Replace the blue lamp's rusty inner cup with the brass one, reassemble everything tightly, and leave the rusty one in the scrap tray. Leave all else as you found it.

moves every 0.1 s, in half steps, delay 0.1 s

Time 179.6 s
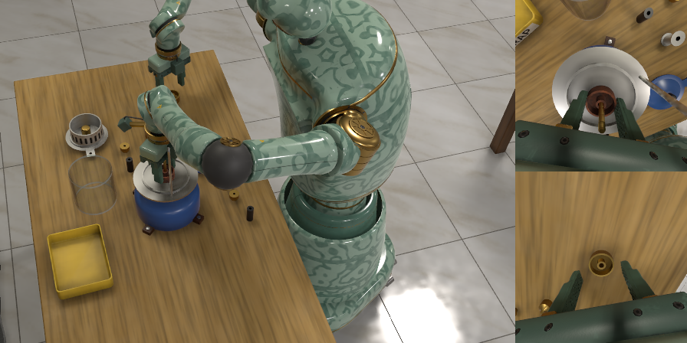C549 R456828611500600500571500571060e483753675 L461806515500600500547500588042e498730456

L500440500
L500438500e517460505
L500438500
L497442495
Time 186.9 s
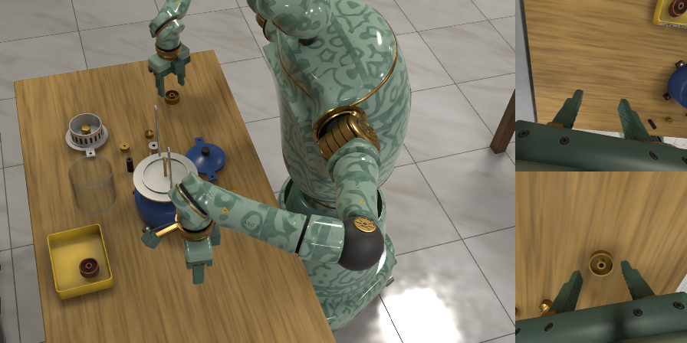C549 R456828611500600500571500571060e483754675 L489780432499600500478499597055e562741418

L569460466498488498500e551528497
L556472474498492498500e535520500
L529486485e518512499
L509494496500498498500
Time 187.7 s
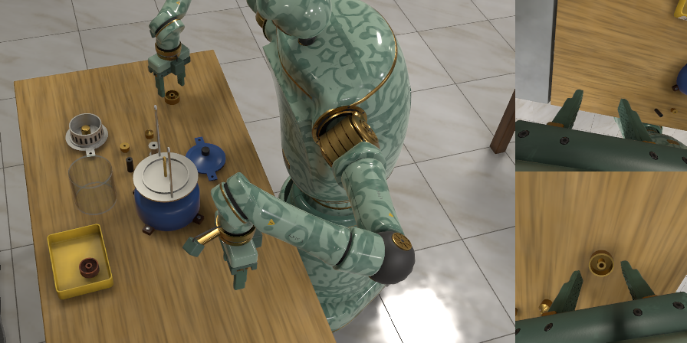C549 R456828611500600500571500571060e483754675 L503772425499600500470500595055e570745417

L502500498
hold
hold
R500502500
R502520502
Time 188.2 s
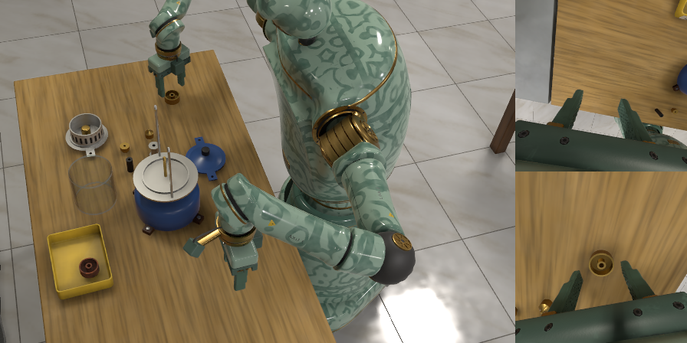C549 R456828611500600500571500571060e483754675 L503772425499600500470500595055e570745417

R501536504498502500500
R502536502
R500528500
R500516500
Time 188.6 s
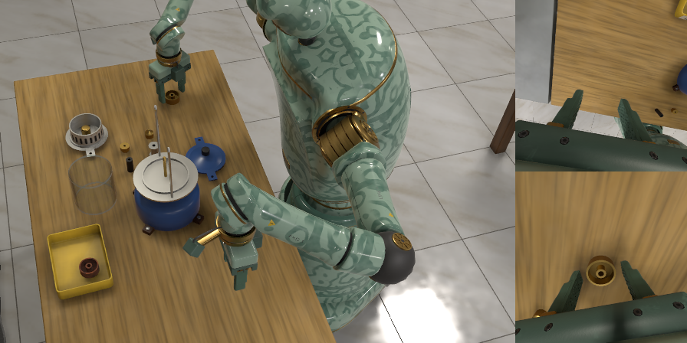C549 R456835611500600500572500570060e482755675 L503772425499600500470500595055e570745417

hold
hold
R502498500500500500460
R502500500500500500460
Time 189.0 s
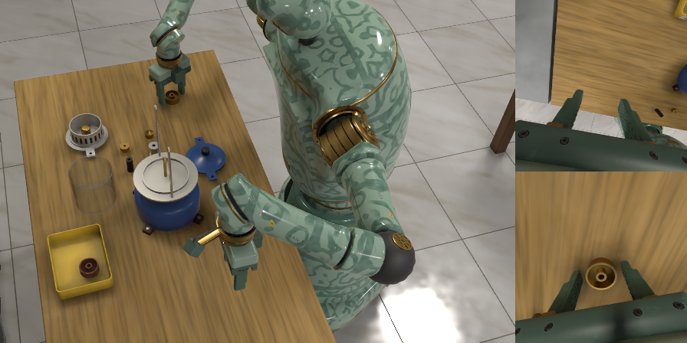C549 R456836611500600500571500570059e482756674 L503772425499600500470500595055e570745417

R500500500500500500460
R500500500500500500490
R500500500500500500490
R502500500500500500490
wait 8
R500474498500498500500
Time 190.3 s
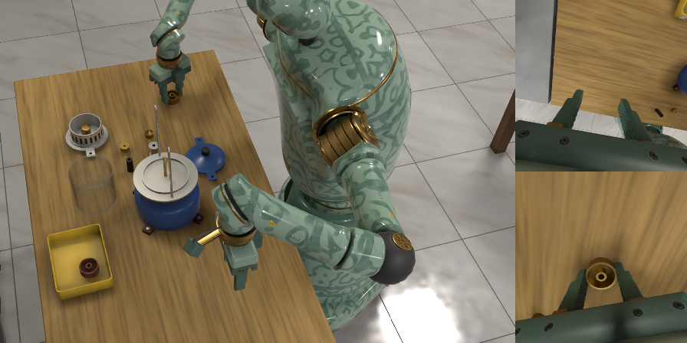C549 R456836611500600500571500570042e482756674 L503772425499600500470500595055e570745417

R502448490
R506434465500496500500
R513430441502494500500
R518434426502492500500
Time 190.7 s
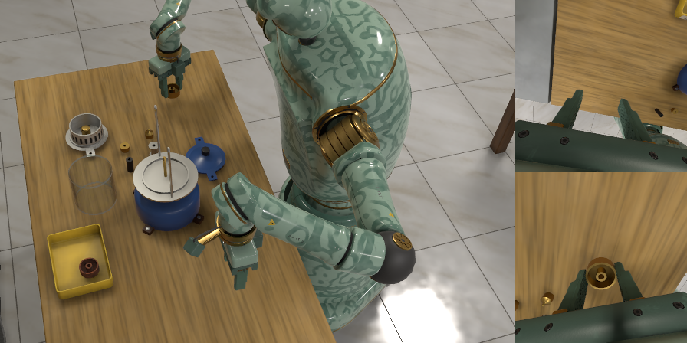C549 R457825606500600500570500572042e481753674 L503772425499600500470500595055e570745417

R520438422500492500500e445462445
R525440421498492500500e448456438
R525442419498492500500
R527442418498492500500
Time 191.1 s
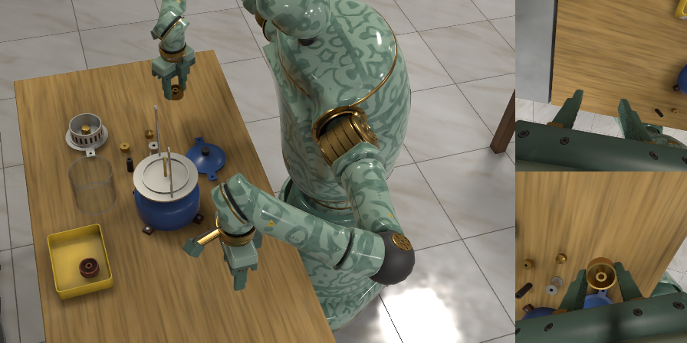C549 R461811588500600500565500576042e469745662 L503772425499600500470500595055e570745417

R525442419498494500500
R523442419498494500500
R523444419498492500500
R521446418500492500500
